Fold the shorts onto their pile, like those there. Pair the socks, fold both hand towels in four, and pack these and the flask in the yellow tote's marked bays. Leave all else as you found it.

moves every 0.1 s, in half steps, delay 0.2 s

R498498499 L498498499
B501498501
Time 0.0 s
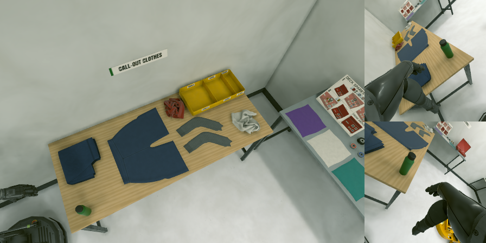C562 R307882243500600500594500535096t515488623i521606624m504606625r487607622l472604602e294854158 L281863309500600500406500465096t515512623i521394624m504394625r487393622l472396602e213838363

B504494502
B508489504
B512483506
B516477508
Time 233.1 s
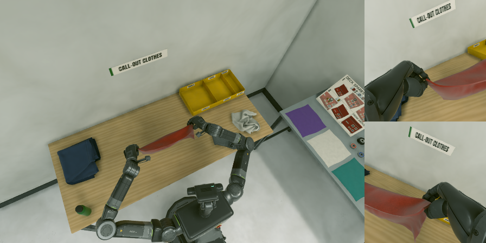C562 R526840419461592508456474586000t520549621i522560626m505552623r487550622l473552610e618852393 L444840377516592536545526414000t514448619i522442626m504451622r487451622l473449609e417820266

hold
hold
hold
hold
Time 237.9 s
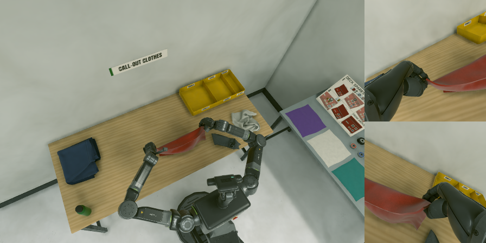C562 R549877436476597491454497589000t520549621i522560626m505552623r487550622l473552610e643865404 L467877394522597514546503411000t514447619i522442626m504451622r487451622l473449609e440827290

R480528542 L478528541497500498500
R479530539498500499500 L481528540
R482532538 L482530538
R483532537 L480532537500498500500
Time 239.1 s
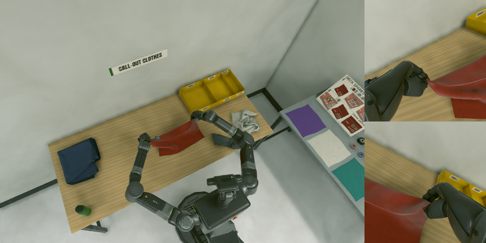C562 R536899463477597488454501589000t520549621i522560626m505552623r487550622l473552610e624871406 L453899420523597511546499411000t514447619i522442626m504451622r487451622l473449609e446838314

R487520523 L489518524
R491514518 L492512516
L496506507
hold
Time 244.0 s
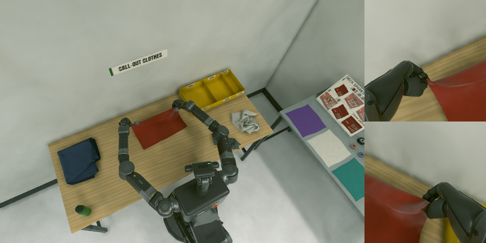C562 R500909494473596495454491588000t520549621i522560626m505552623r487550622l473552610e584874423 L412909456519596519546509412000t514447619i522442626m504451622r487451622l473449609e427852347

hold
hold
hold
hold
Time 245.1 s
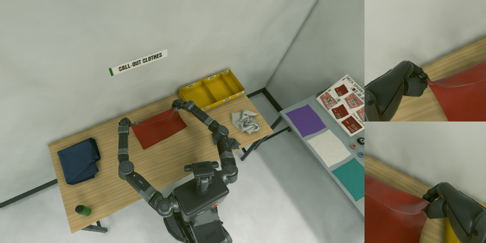C562 R500908493473596496454491588000t520549621i522560626m505552623r487550622l473552610e584874423 L413908456519596520546509412000t514447619i522442626m504451622r487451622l473449609e427852347

R516498484 L517490471
R519498479503500502500 L523490465503500502500
R521502476 L525492462
R522504474503500502500 L528494458503502502500
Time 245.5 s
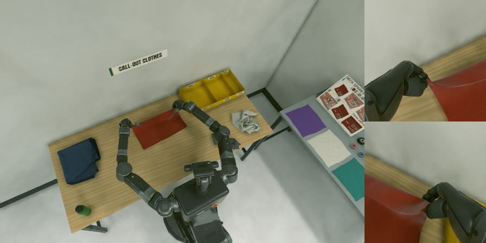C562 R503908491472596497454490588000t520549621i522560626m505552623r487550622l473552610e589876422 L416907451518596521546511412000t514447619i522442626m504451622r487451622l473449609e423848341

R523506472504500501500 L529498457e480478465
R523506472503500502500 L532502456504500501500e482480469
R523510472503500502500 L530506458504500501500
R523510472503500502500 L530512458
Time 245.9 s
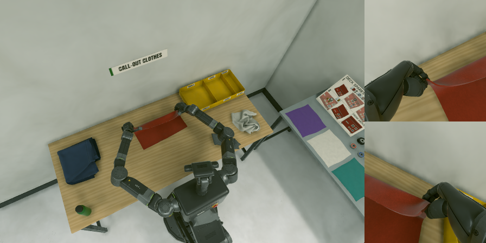C562 R507910486471596500454487588000t520549621i522560626m505552623r487550622l473552610e598879421 L421906443517596523545513412000t514447619i522442626m504451622r487451622l473449609e418842333

R520510473503500502500 L527514463502500501500
R519512474503500502500 L525516466503500502500
R516510479 L520514473
R511508483 L514512478502500501500
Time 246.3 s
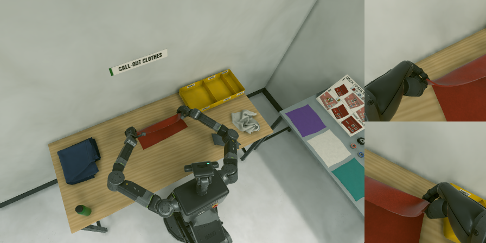C562 R512913480470595503455483588000t520549621i522560626m505552623r487550622l473552610e606882418 L427910435515595526545516412000t514447619i522441626m504451622r487451622l473449609e415844327

R507504490 L508506488
L503502495
hold
hold
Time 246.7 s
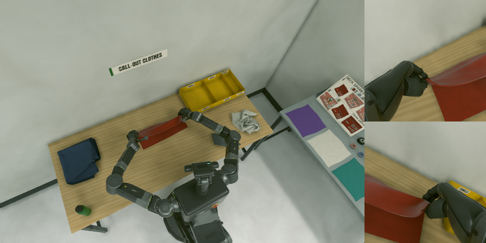C562 R513914478469595503455483588000t520549621i522560626m505552623r487550622l473552610e608883417 L429912432515595527545517412000t514447619i522441626m504451622r487451622l473449609e413845325

R501496498
hold
R501496498502500501500
R502500497503500502500 L504500493502500501500
R506504494506500502500 L509506489506500502500
R508506491509498504500 L515512481509498504500e493520486
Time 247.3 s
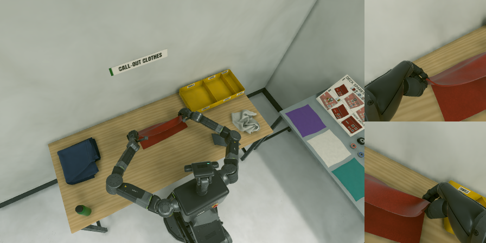C562 R513914478469595504455482588000t520549621i522560626m505552623r487550622l473552610e608883417 L429912432515595527545518412000t514447619i522441626m504451622r487451622l473449609e413846325

R512510489511498505500 L518516476511498505500
R514516486512498508500 L521520476513498506500
R513520484513498509500 L524526475514496507500
R513522484516496508500 L524526475516496508500
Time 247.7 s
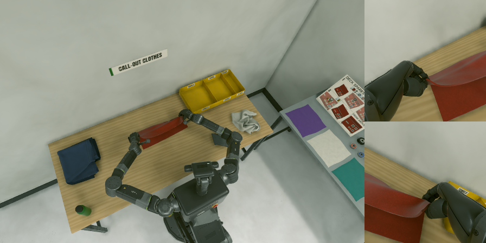C562 R515916477466594509455475586000t520549621i523560626m505552623r487550622l473552610e613886414 L432915429512594533545525414000t514447619i522441626m504451622r487451622l473449609e411851320

R514522483518496509500 L522528474516498508500
R516526484518498509500e529522474 L519530474518498509500
R514528483517498511500 L520532477518498509500
R511528483515498510500 L519532479518498509500
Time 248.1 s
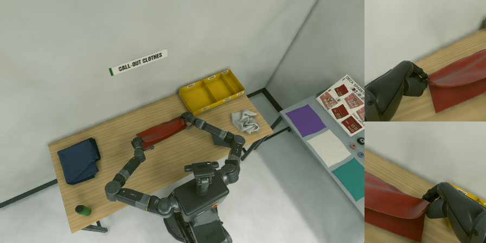C562 R518922474459589521455461580000t520549621i523560626m505552623r487550622l473552610e619891409 L437922423504589545545539419000t514447619i522441626m504451622r487451622l473449609e411862316

R512528486514498507500 L515530481516498508500e506540492
R509526487513498506500 L513526484514498507500
R507520490510498507500 L509520489510500507500
R504512493507500504500 L507512493505500503500
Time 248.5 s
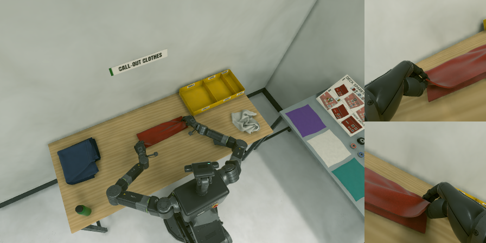C562 R520927471454584528456451576000t520549621i523560626m505552623r487550622l473552610e623898403 L440927420499584554544549425000t514447619i522441626m504451622r487451622l473449609e412871314

hold
hold
hold
hold
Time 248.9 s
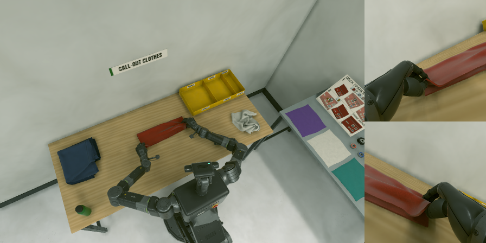C562 R520930471452582531457447574000t520549621i523560626m505552623r487550622l473552610e623900400 L441930419497582557543552426000t514447619i522441626m504451622r487451622l473449609e412873313

L500498500502500501500
Rt501526485i497474489 Lt505478486
Rt499516492i497480493m500497499r500502500l500502500 L499498497500500500500t504488494i498518493m501501500r500498500l499498500
R501496498498500499500t496497501i499492497m500504501r500507500l500505500 L501496496498500499500t502507502i499507497m500494502r500493500l499493500
R503496495t496486504i500498499m500507502r500508500l500509500 L502496494497500498500t501517505i499500499m500490503r500492500l500490500
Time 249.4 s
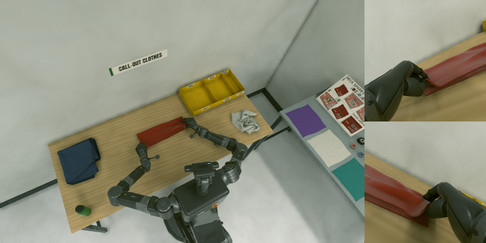C562 R520930471452582531457447574000t519549621i521561627m504552624r487551622l473553610e623900400 L441930420496582557542553427000t514448619i522441626m504451622r487450622l473448609e412873313

R506496492497500498500t496485504r500506500l500506500 L503496492497500498500t501519505r500493500l500494500
R508498488497500498500t496480503i499502499m500511502r500507500l500506500 L505496489497500498500t501526506i499497499m500489503r500492500l500493500
R509496487497500498500t498493500i500501499m500504500r500503500l500503500 L507496486497500498500i499499499r500496500l500497500
R511496483495500497500t500494500i500506500m500506500r500507500l500507500 L507496483495500497500t500511500i499494499m500489500r500492500l500492500
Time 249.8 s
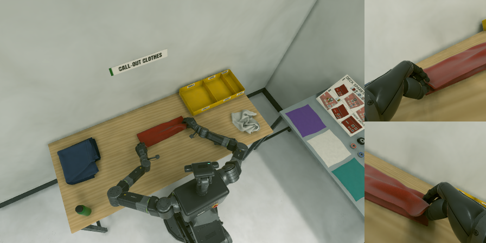C562 R521929469453583529457449575012t515533625i521560626m504560626r487560622l473561610e624899401 L441929418498583555543551425011t515467624i521438626m504442625r487441622l472439609e412872312

R512494479495500497500t500499500i500503500m500501500r500503500l500503500 L507496478495500497500t500503500i499498500m500492501r500497500l500496500
R513494477495500497500t500494500i500508500m500506500r500507500l500507500 L509496475495500497500t499507500i500493500m501487501r500493500l500492500
R517494471495500497500t500498500i500503500m500502500r500502500l500503500 L509494472495500497500t499505500i500496499r500496500l500496500
R523492462493500496500t500493500i500507500m500507500r500507500l500507500 L512492464493500496500t499511500i500492499m501485500r500491500l500492500
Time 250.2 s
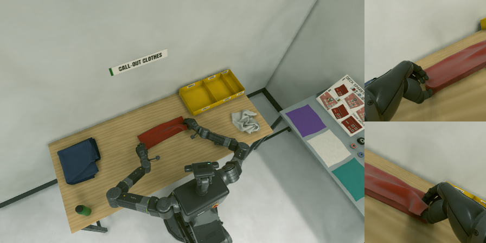C562 R524929465455586526456454577025t515527625i521567625m504567625r487567622l473569610e627897400 L443929413500586552545546424031t516476624i521429626m504431625r487432622l472430609e411871310

R526486457489500495500t500498500i500502500m500502500r500502500l500502500 L512488460489500495500t499507500i500498499m500491500r500496500l500496500e492478480
R523480462487500494500t500493500i500507500m500507500r500507500l500507500 L505480467487502494500t499511499i499495499m500488499r500493500l500493500e491468482
R519472472486502493500t500498500i500502500m500502500r500502500l500502500 L496472478487504494500t500507499i499497499m500490499r500494500l500494500e491462482
R516458479484504492500t501493500i500506500m500507500r500507500l500507500 L485458483486506493500t500502500i499497500m500492500e489452476
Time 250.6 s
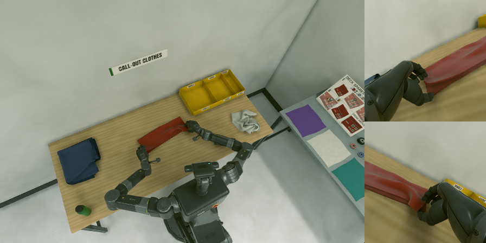C562 R529926457459589520454461580037t514522625i521573625m504573626r487573622l473575610e633893399 L445926406504589545546539420052t514486624i521420624m504419624r487424622l472422610e409867306

R513444487484506492500t501498500i500502500m500502500r500502500l500502500 L480444487484506492500i500498501m500495501r500497500l500497500
R511440495485506490500t500494500i500505500m500506500r500505500l500505499 L479440488482508491500i500499501m500498501
R511440502485504490500t500498500i500502500m500502500r500502500l500502499 L481442492482510491500t500496500i500501500m500498500r500501500l500501500
R509444508484502492500t500496500i500504500m500504500r500504500l500504500 L478446497484512492500t501500500i500501500m500499500r500499500l501499500
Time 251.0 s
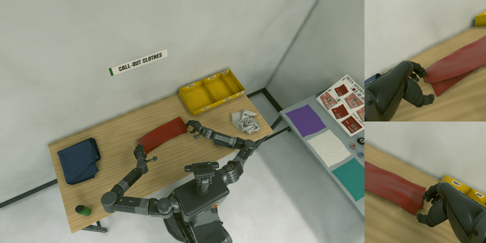C562 R532915454465593511456474586047t515517625i521577625m504578626r487578622l473580609e635885403 L441915403511593534543526414057t515487624i521417625m504413625r487421622l472418610e407857301

R507448514486500493500m500502500 L476448503486514493500t500501500i500502500m500505500r500498500
R503454517487500494500t500497500l500502500 L477452509487512494500t500502500m500505500l500498500
R503458517489500495500i500502500m500501500r500502500 L479458510489510495500m500505500r500498500e502458504
R502466516492500494500i500501500e485480519 L483466511491510496500t500501500
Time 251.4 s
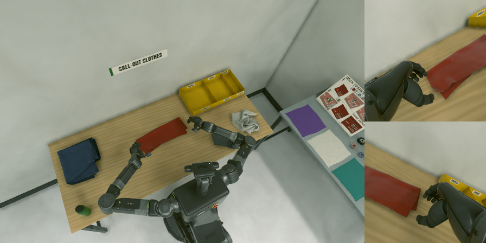C562 R533905457470595501455485588052t515513625i521580625m504580626r487581622l473583609e632880407 L436905404518596523536515408054t515487624i521419625m504417625r487419622l472417610e407847298

R501476513493500496500 L488476507492506497500
R500486507 L495486504
hold
hold
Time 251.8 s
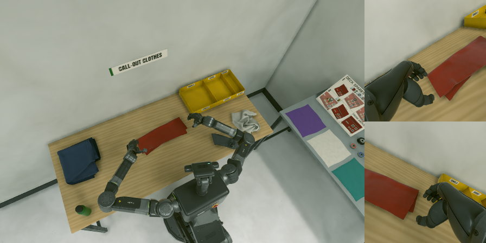C562 R533902460473596497455490589053t515513625i521581625m504581626r487582622l473583609e629877410 L434902406521596518533510406054t515487624i521419625m504418625r487418622l472417610e408842300

R496498495r500499500 L501498498502506501500
R493498493503498499500i500499500m500499500l500499500 L503498499502514504500t500499500r500501500
R488500489504498498500 L502500501502518504500i500501500m500501500
R484500487503498495500r500499500 L503502502502522504500m500502500r500502500l500501500
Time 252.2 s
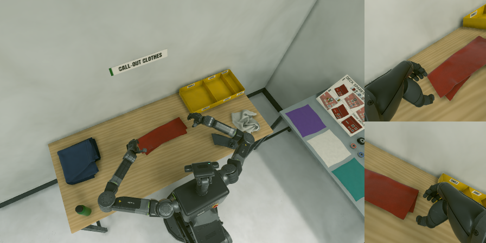C562 R532902459473596498454489588053t515513625i521581625m504581626r487581622l473583609e629877411 L435902406520596517527512404053t515487624i521419625m504418625r487418622l472417610e408842300

R483502486503498495500t500501500i500499500 L503504502502528504500t500495500i500502500m500501500r500501500
R482504488505496496500t500502500i500498500m500499500r500498500l500499500 L504506501503530507500t500499500m500502500r500501500
R482508488505496496500t500505500i500498500m500498500 L503508502503530507500t500497500i500502500m500501500r500501500l500501500
R484510487504498493500t500502500l500498500 L503508502504532508500t500492499i500505500m500503500r500502500l500502500
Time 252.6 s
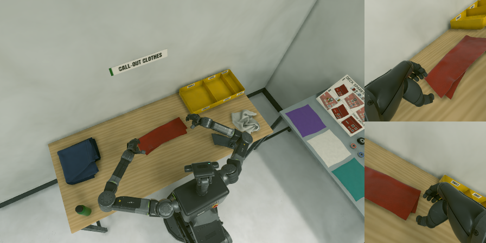C562 R529903457476597500452488587051t515514625i521579625m504580626r487580622l473582609e626878412 L435903406520597515507514401049t515484624i521421625m504420625r487420622l472418610e408842301

R484512487504498493500t500504500i500497500m500498500 L503510502506532506500t500499500i500501500m500500501
R484514487505498496500t500501500i500499500r500498500 L503514502504532505500m500501500
R485516490505498496500t500500499 L502518501503530507500i500499500m500501500r500501500
R487518491503496495500i500499500l500499500 L504518501504532508500i500501500m500502500r500501500l500501500
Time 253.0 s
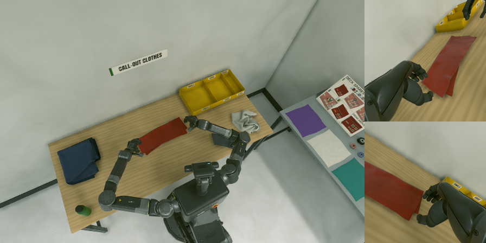C562 R526906455480598503451487586045t515517625i521577625m504578626r487579622l473581609e623880413 L435906407519597513486516402045t515482624i521423625m504421626r487421622l472420610e408846302

R489520491503496495500i500499500 L504518501504532508500r500501500
R491520492506498494500t500499501m500499500r500499500l500498500 L502520501503530507500t500499500m500502500r500502500e502520518
R489522491506498494500t500504500i500498499m500498499 L502524501503530507500t500496500i500502500l500501500e503522517
R491524492503498495500t500502501i500499500m500498500r500498500 L503524499503532507500t500499500e504524519
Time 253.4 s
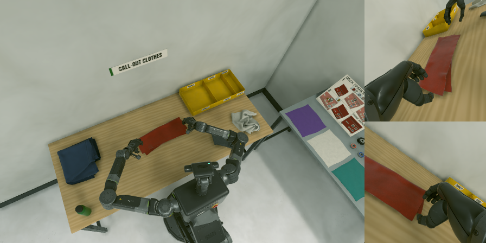C562 R523911453484599506448486584046t515516624i521576625m504577626r487577622l473579609e620883413 L436911408517598511461517409044t515482624i521424625m504424625r487423622l472420610e408851305

R493526493503498495500t500504500i500498500m500498500 L503526499503532507500t500496500i500502500m500502500l500502500e504526522
R494528494505496496500t500508499i500495500m500497500l499498500 L502526501504532505500t500501500i500499500m500501500r500501500e506526521
R496528495505496496500t500501500i500499500m500499500 L502528501506530506500t500496500i500502500m500501500
R496528495506498494500t500499500r500498500l500498500 L503528499504530508500t500501500i500499500r500502500l500501500
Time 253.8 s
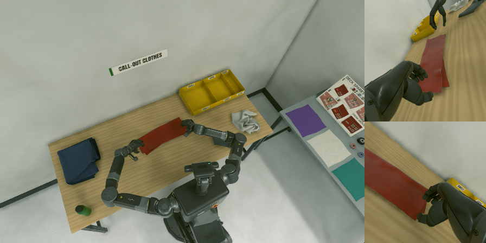C562 R521916452487599508446486583038t515522624i521573625m504574625r487576622l473578609e618885413 L436916408515598510443517420039t515480624i521425625m504425625r487424622l472422610e409856310

R496530495504498493500t500497500 L504530498503532507500t500496500i500502500m500501500l500501500
R498530496503498495500 L501530498503530507500t500501500i500499500
R499532497504498498500m500499500 L500532500501522506500i500501500l500501500
R501532498 L503532499502514504500
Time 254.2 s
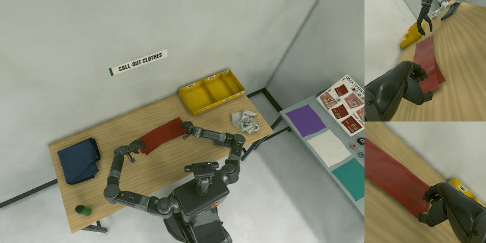C562 R520923452491599511444486581039t515521624i521574625m504574625r487574622l473576609e617888412 L436923408513599509426516435037t515478624i521426625m504426625r487426622l472423610e410862315

R501530498 L501528498502508501500
R501524498 L502524497
R501514498 L501514498
hold
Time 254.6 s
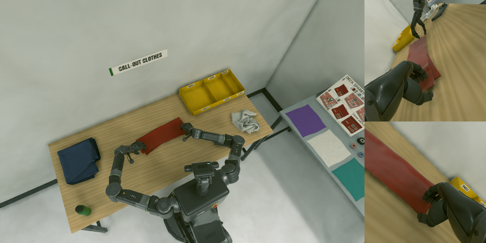C562 R520930451491599512443485581038t515520624i521574625m504573625r487574622l473576609e617890410 L436930408512599509421515441038t515480624i521427625m504426625r487426622l472424610e412865318

R501498498
hold
L501498498
R501502498 L501502498
R501506498 L501506498
R501508498 L501508498
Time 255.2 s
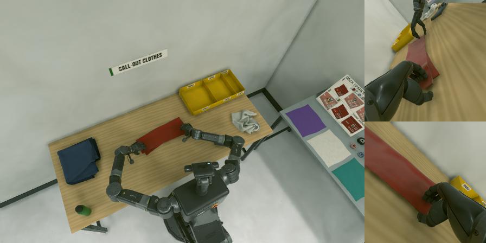C562 R520930451491599512443485581038t515520624i521574625m504573625r487574622l473576609e617891410 L436930408512599509421515441038t515480624i521427625m504426625r487426622l472424610e412866318

R501508498 L501508498
hold
hold
Rt500499501i500499500
